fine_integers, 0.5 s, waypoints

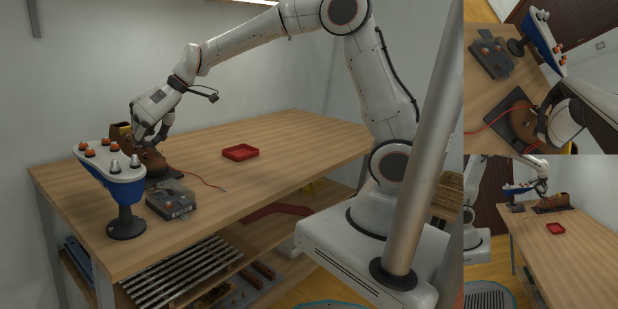R 602 395 99, 38 2 -92, -23 97 -7, 0, tips 24 57 155, 26 74 157, 9 62 95, -14 58 85, -30 57 77. Base. Camera -268 726 445, 75 -55 -37, -58 -82 4
60209,39501,9862,-3316,27279,-342,0,2427,5662,15498,2645,7432,15704,945,6186,9524,-1434,5849,8548,-3025,5676,7750,0,0,0

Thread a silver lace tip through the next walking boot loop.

61535,39297,10062,-5311,26759,-495,0,2450,5986,15310,2680,7119,15502,933,6213,9487,-1459,5856,8459,-2949,5684,7764,0,-14,0
